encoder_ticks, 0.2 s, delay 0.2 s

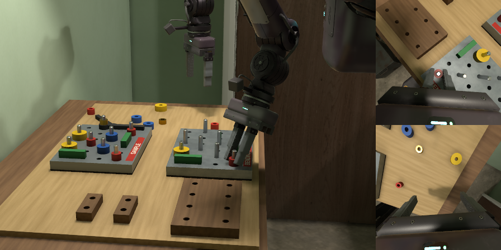R joints 121 61 -134 108 -70 8 -77, 444 -335 119, 0 0 -100, 50 -87 0, 110. L joints 110 -10 -130 125 -70 -10 84, 324 97 53, 33 32 -89, 71 -71 0, 20. Torso joints 779. Base. Camera 297 1242 523, 11 -94 -33, -99 -11 0
3422,2744,522,3278,1252,2143,1171,110,3295,1938,564,3469,1248,1931,3001,20,779,0,0,2048

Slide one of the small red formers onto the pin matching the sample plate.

3422,2744,522,3277,1252,2144,1171,110,3296,1938,564,3470,1247,1932,3001,32,779,0,0,2048
